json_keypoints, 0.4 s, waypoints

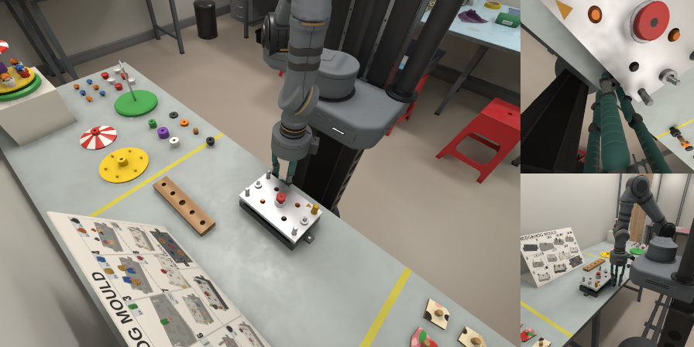R 270 34 28, 0 0 -100, 100 -1 0, 34. Base. Camera 694 293 657, -48 -41 -78, -67 74 3
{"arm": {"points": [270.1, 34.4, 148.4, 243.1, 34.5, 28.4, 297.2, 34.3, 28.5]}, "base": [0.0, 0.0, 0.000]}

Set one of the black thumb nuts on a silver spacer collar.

{"arm": {"points": [281.7, 30.5, 242.8, 271.6, 28.3, 122.9, 291.2, 32.6, 122.8]}}
